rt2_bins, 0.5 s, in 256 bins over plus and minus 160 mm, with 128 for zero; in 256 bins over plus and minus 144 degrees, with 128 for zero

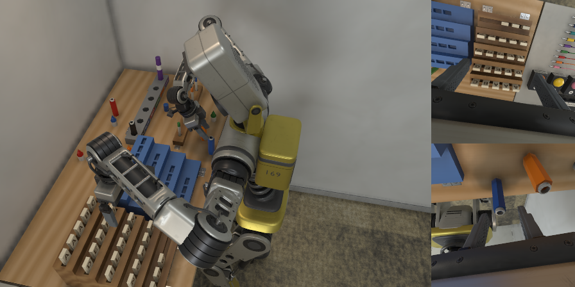R 224 -177 121, -45 -12 -88, 24 -97 0, 50. L 290 342 361, 0 0 -100, 0 100 0, 110. Base. Camera -73 776 1159, 17 -65 -74, -97 -26 0

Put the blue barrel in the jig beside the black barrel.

0 114 128 128 128 129 124 139 128 128 128 128 128 128 0 128 128 128
